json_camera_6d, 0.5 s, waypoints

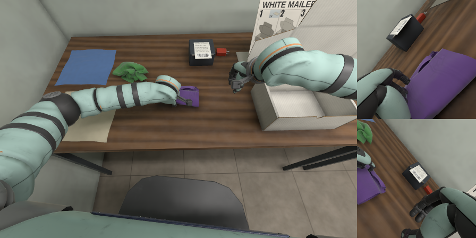R 181 -108 499, 1 47 88, -11 -87 47, 23, tips 13 21 104, 18 57 106, 3 57 105. L -8 -91 667, 1 46 89, -17 88 -45, 43, tips 14 -5 96, 12 -84 98, 5 -38 53. Base. Head 6 54. Camera 565, -1 -47 -88
{"right": {"position": [0.181, -0.108, 0.499], "rotation": [-0.994, 0.099, -0.043, -0.108, -0.875, 0.473], "gripper": 0.023, "thumb": [0.013, 0.021, 0.104], "index": [0.018, 0.057, 0.106], "middle": [0.003, 0.057, 0.105]}, "left": {"position": [-0.008, -0.091, 0.667], "rotation": [0.985, 0.145, -0.089, -0.170, 0.877, -0.450], "gripper": 0.043, "thumb": [0.014, -0.005, 0.096], "index": [0.012, -0.084, 0.098], "middle": [0.005, -0.038, 0.053]}, "base": [0.000, 0.000, 0.000], "head": [0.098, 0.949]}

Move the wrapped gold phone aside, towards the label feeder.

{"right": {"position": [0.181, -0.108, 0.499], "rotation": [-0.994, 0.099, -0.043, -0.108, -0.875, 0.472], "gripper": 0.023, "thumb": [0.013, 0.021, 0.104], "index": [0.017, 0.057, 0.105], "middle": [0.003, 0.056, 0.105]}, "left": {"position": [-0.006, -0.100, 0.647], "rotation": [0.985, 0.146, -0.090, -0.170, 0.877, -0.449], "gripper": 0.028, "thumb": [0.013, -0.014, 0.094], "index": [0.014, -0.065, 0.097], "middle": [0.005, -0.038, 0.052]}, "base": [0.000, 0.000, 0.000], "head": [0.099, 0.948]}
